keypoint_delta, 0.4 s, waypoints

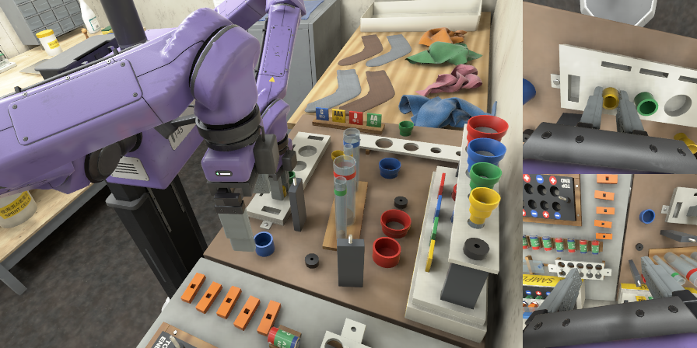R -66 326 323, 0 100 0, 20 0 98, 94. L -44 549 606, 0 100 0, 45 0 89, 25. Base. Camera 583, -10 63 77, 99 16 0

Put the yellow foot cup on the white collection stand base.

R500500500 L500500500504501509495501491 B500500500
